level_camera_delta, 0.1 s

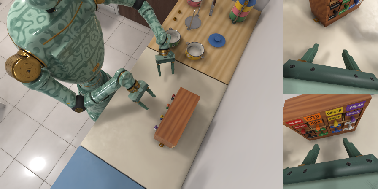R 20 927 312, 62 69 -37, -51 0 -86, 72. L 130 1001 524, 12 71 -70, -99 0 -17, 72. Base. Camera 1090, -2 93 36, 100 2 0

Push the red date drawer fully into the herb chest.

done
